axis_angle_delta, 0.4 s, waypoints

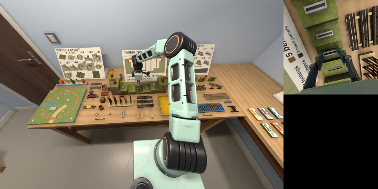R 592 123 48, -1 0 -100, -100 0 1, 57. Base. Camera -5 131 699, 61 -4 -79, -6 -100 0

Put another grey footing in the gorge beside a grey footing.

position: 0.1 0.1 -0.7; gripper: 5.3
base: 0.0 0.0 0.0
